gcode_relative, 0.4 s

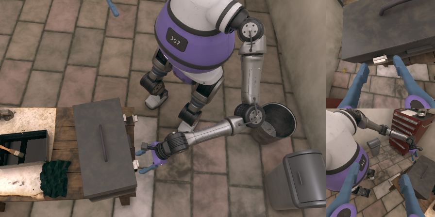R 325 -147 535, -14 79 -60, 98 2 -20, 100. L 650 246 165, 53 -37 -77, -57 -82 0, 62. Camera 892 447 1326, -38 -23 -90, -66 75 9

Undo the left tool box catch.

T2 G91 G1 X9.5 Y-7.0 Z-13.8
